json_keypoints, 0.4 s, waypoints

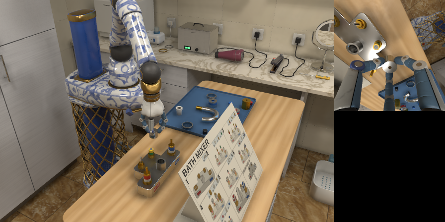R 413 -283 128, -1 1 -100, -43 90 1, 27, tips 0 -20 145, 19 11 146, -19 11 145. Base. Camera 959 -1096 810, -44 74 -52, 86 50 -2
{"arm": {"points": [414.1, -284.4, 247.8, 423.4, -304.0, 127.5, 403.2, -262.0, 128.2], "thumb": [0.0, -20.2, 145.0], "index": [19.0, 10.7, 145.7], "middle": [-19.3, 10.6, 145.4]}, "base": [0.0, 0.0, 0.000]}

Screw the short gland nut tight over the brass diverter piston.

{"arm": {"points": [431.7, -399.3, 246.4, 436.7, -414.3, 126.4, 426.4, -383.8, 126.5], "thumb": [0.0, 3.6, 132.2], "index": [-13.0, -6.3, 123.7], "middle": [11.7, -5.4, 123.4]}, "base": [0.1, 0.1, 0.000]}
